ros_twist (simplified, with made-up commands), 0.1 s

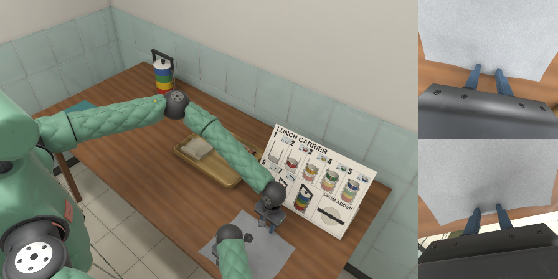R 576 -277 794, 0 0 -100, 34 -94 0, 35. L 800 -197 795, 0 0 -100, -34 94 0, 33. Base. Camera 275 -745 1931, 33 66 -68, 89 -45 -1

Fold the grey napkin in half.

right_twist: {linear: {x: 0.000, y: 0.000, z: -0.019}, angular: {x: 0.00, y: 0.00, z: 0.00}}
right_gripper: {position: 0.035}
left_twist: {linear: {x: -0.001, y: 0.000, z: -0.009}, angular: {x: 0.00, y: 0.00, z: 0.00}}
left_gripper: {position: 0.033}
cmd_vel: {linear: {x: 0.000, y: 0.000}, angular: {z: 0.00}}
